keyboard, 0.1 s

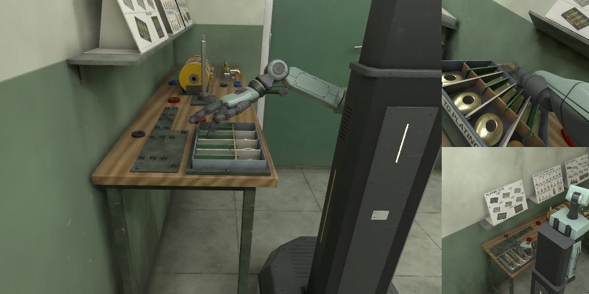R 32 377 903, -21 96 -17, -92 -26 -31, 12, tips 69 124 88, 33 125 148, 6 184 122, -23 174 117. Base. Camera 407, 1 43 90, 100 -2 0

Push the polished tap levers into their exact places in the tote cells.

> d1 f5 s2 x1
